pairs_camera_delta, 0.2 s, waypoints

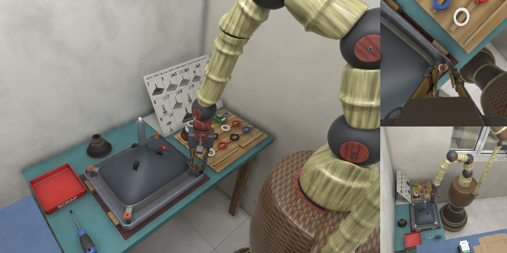R 31 154 1028, -5 77 64, 100 8 -1, 27. Base. Camera 834, 5 -77 -63

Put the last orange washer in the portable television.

position x=+4 y=-13 z=-6 rotation rx=+0.0 ry=-0.1 rz=-0.2 grip=+1 | base forward=+0 left=+0 turn_left=+0.0
